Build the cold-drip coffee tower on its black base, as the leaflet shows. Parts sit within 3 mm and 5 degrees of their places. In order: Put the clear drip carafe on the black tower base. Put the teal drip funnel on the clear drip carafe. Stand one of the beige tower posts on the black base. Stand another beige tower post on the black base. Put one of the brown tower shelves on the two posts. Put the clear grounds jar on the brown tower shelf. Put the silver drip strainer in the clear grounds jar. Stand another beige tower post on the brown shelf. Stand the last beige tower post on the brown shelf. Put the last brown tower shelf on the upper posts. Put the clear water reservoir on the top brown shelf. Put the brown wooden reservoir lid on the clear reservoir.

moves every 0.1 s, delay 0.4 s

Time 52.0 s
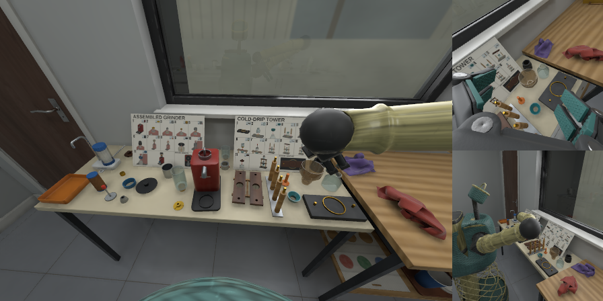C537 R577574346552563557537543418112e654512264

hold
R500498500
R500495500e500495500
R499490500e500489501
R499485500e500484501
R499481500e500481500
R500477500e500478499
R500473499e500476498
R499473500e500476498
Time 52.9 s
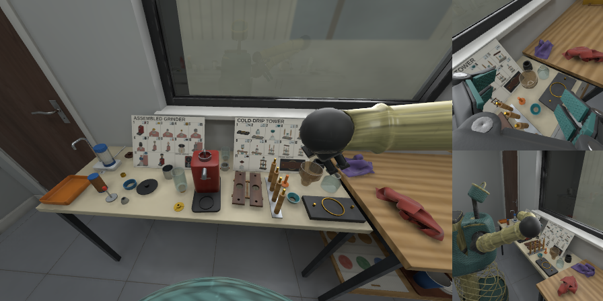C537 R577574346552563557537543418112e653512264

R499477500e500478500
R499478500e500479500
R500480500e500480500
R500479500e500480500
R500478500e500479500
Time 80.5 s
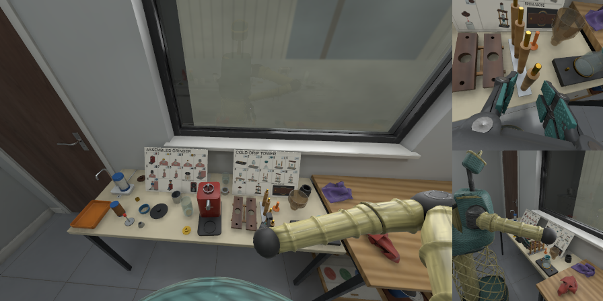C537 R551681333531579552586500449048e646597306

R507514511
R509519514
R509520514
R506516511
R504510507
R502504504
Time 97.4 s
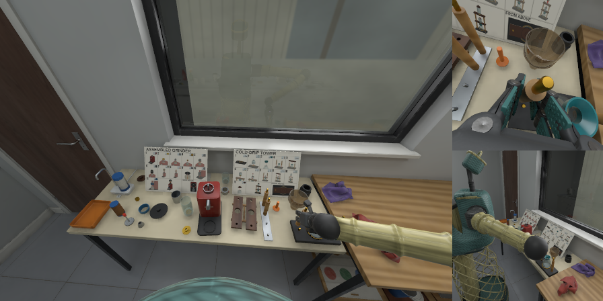C537 R595682350510579560599499485021e678582256

R502500495
R502500494
R502501495
R501502497
R500503499
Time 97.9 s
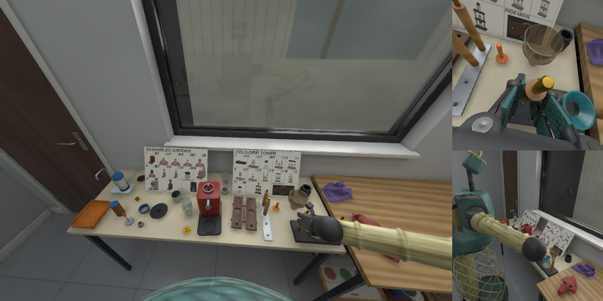C537 R596682348510579560599499485021e679582253

R499505500
R499506500
R499506500
R500505500
R500505500
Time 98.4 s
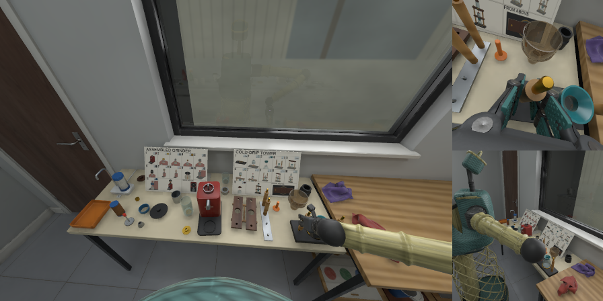C537 R597683346510579560599499485021e679583251

R500505500
R500505500
R500505500
R499505500
R499505500
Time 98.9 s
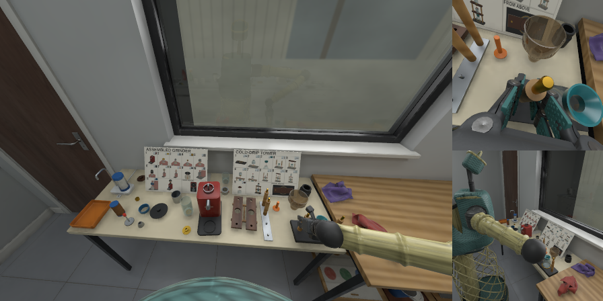C537 R597686346510579560599500485021e679584252

R500500500
hold
hold
hold
hold
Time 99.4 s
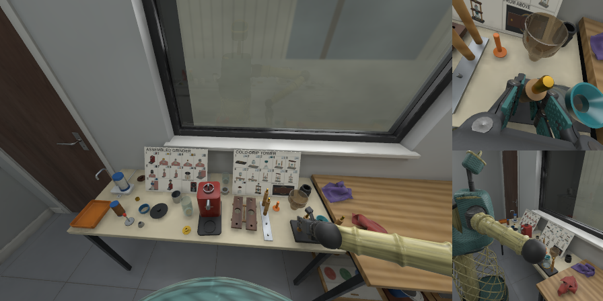C537 R597688346510579560599499485021e679585253

hold
R500500500500500500521
hold
hold
hold
hold
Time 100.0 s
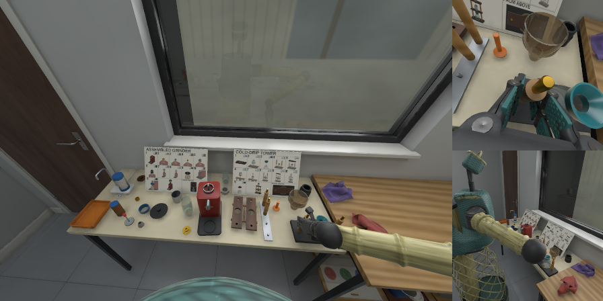C537 R597688346510579560599500485021e679585252

hold
R498493492
R497486484
R496481477
R494479475
R488482477498500500500
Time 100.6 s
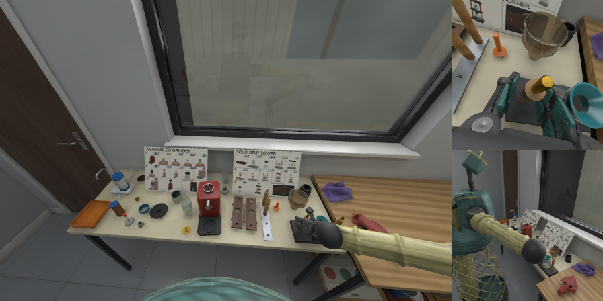C537 R597688346510579560599500485042e679585252

R482487483497500500525
R479494491496500501500
R478501497495500501500
R469504502494499501500
R459506505492499501500
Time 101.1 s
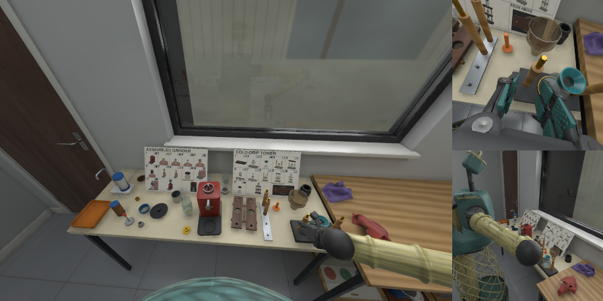C537 R593678334509580559599500485042e681582244

R451506508490500501500e475500567
R448506510489500501500e469501569
R448505513488500501500e465500567
R450504516489499502500
R456502517490499502500
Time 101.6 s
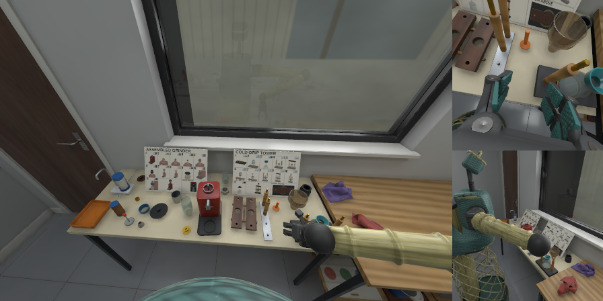C537 R576679334507586550599500485067e675581262

R464502516491500501500
R474500515494500501500
R480500513495499501500
R478499516494499502500
R472500522493500502500
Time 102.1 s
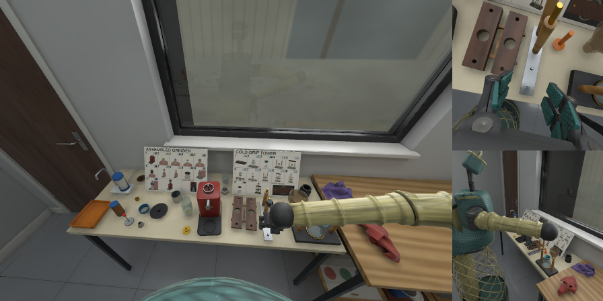C537 R549681342505595530599499486067e654580300

R470503530491500502500e470503528
R474505535489499502500e472506525
R490507536489499502500e481507516
R506510534491500502500e491508507
R514514528493500501500e497511502
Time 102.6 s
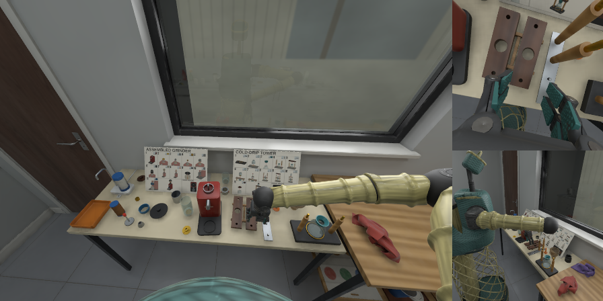C537 R537682352503598519599500486067e644580310

R513517520495500501500e498512501
R507516511
R503511504500500500500
R501506500
hold
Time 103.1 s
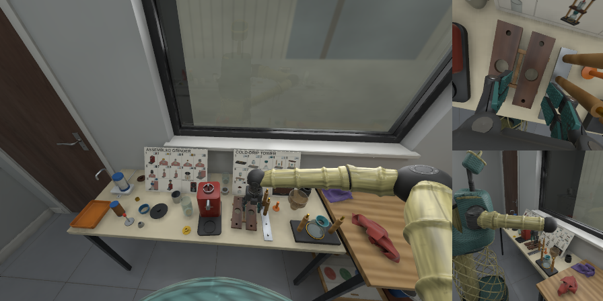C537 R536688369500600501599500487067e635584318

hold
hold
hold
hold
hold
hold
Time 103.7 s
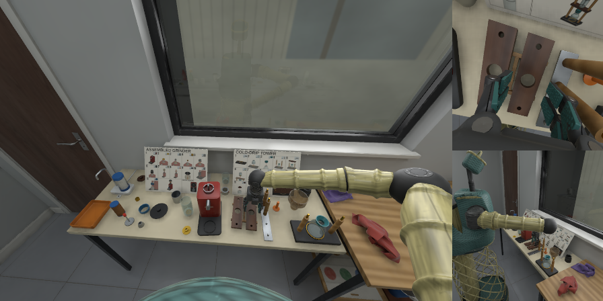C537 R537692371500600500599500487067e634587318

R499508500
R499517500
R500523499
R500523500
R500518500
R499512500
R500506500
hold
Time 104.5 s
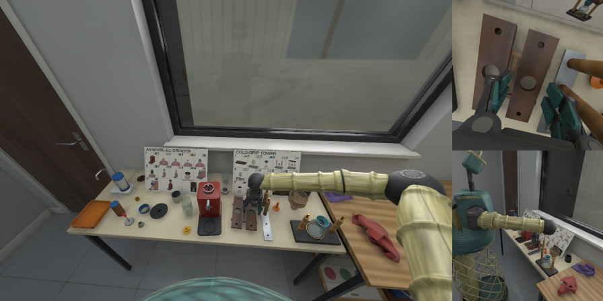C537 R537699371500600500599500487067e633590319

hold
hold
R500500500500499500480
hold
hold
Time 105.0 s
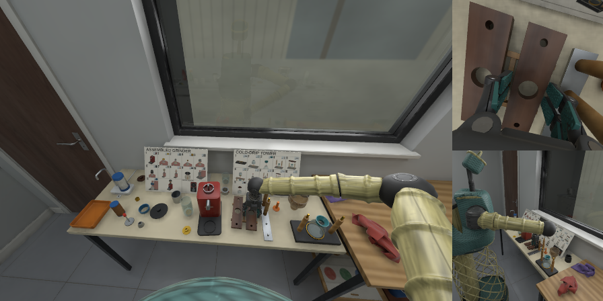C537 R537705371500600500599500487067e632594320

hold
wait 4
R499490500
R499478500500502500500e504491498
R500464500500506500500
R500455499499510500500
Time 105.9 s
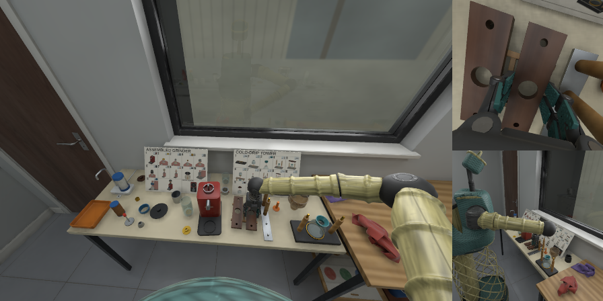C537 R537705371500600500599500488058e632594320

R500449500499513500500
R499448500499515500500
R500447500500516500500e507473494
R502447500500517500500e507475493
R506450499499518500500e510475490
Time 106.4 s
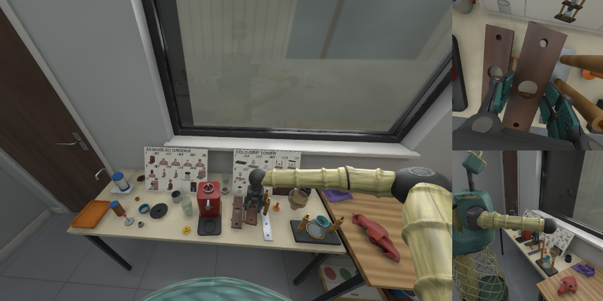C537 R537688371500600500597500477058e635586318

R510453498499518500500e511475488
R516458497499518500500e513476485
R521463496499518500500e516481482
R528472495499517500500
R533478495500516500500
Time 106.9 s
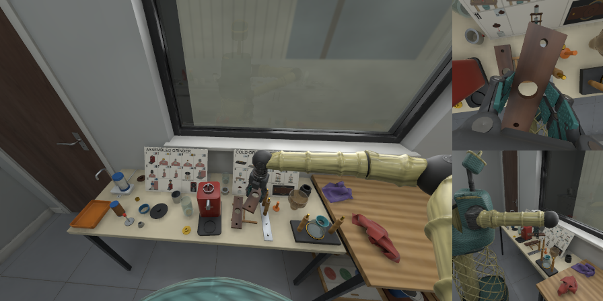C537 R539660370499600500585501448058e639571314

R533486495500515500500
R530492495500512499500
R525496496499509499500
R522498496499507500500
R528500495500509500500e516503479
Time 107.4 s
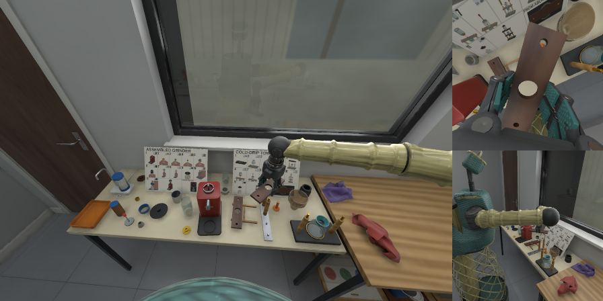C537 R553644368499600501564501423058e649562303

R537501494500512499500e520504473
R544503492500514500500e523505467
R549505491500515500500e524505463
R550507491500516500500e522507463
R549509491500517499500e520507464
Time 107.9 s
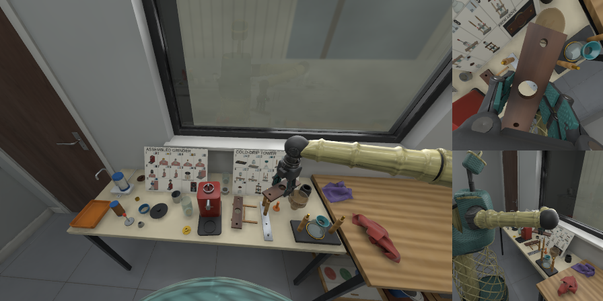C537 R569642365500600500549500413058e658560291

R548513491499516499500e518509466
R548515492499516499500
R546516493500515499500
R542516493500514500500
R533516494500512500500
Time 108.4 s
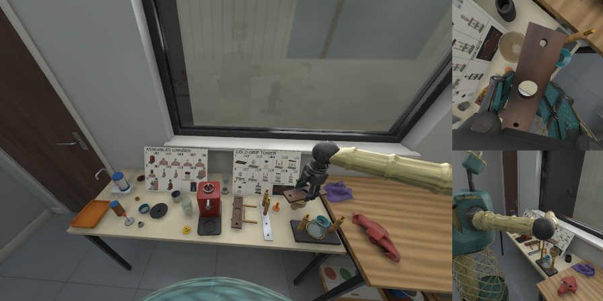C537 R598647360499600500518500402058e672565269

R524515496500509499500
R512514498
R504511499
R500506499
hold
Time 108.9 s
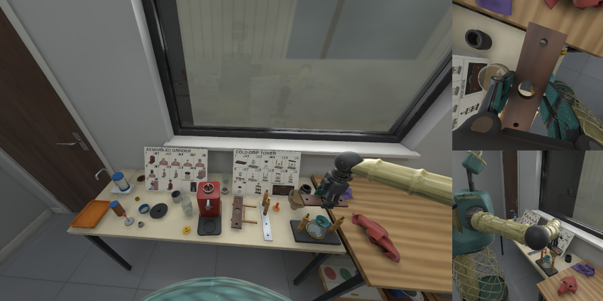C537 R618656356499600500494500400058e677569256

R499499500501501500500
hold
R499499500500500500500
hold
hold
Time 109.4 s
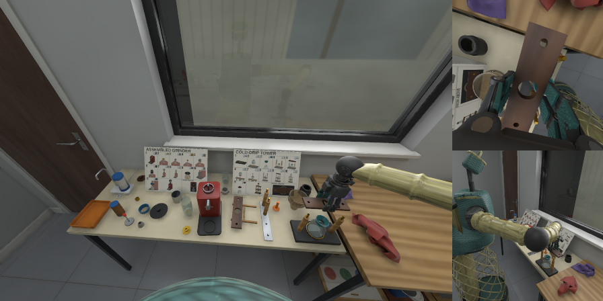C537 R620660356500600500493500400058e677570256

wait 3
R497500491
R495500481e505505485
R494500474
R493501474
R494504482
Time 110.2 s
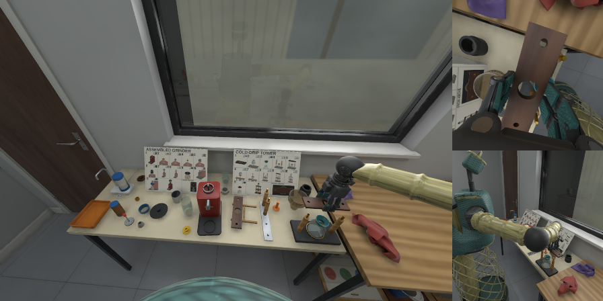C537 R619660355500600500493500400058e677570256

R497506491
R499504497
R499501499
hold
hold
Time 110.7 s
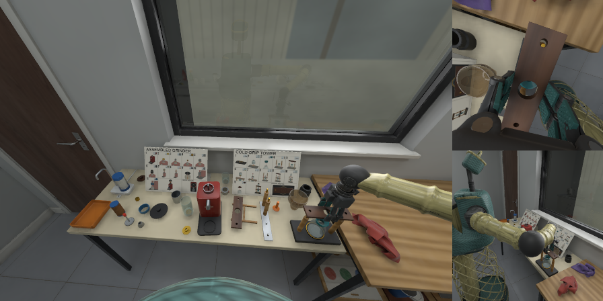C537 R617661344500600500493500400058e680572248

R499500500
R500502500
R500504500
R499505500
R499505500
R499505500
